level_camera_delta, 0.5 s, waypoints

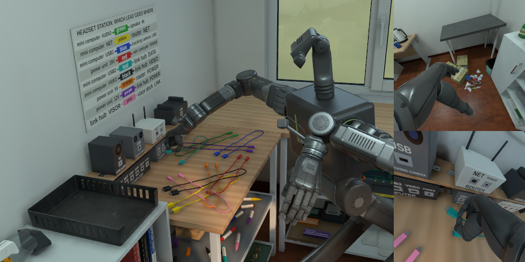R -154 849 1831, -15 98 -16, -72 0 70, 0, tips 18 39 106, 19 53 108, 6 45 62, -10 43 56, -22 42 51. L 191 636 1025, -40 91 8, 19 0 98, 96, tips 15 12 123, 21 -106 124, 4 -106 125, -13 -107 122, -28 -104 102. Base. Camera 907, -2 38 92, 100 6 0

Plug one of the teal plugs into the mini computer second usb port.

R487499449495545505500t504525482i506477481m500501499r500500500l500501499 L500500500m500500500 B500500500
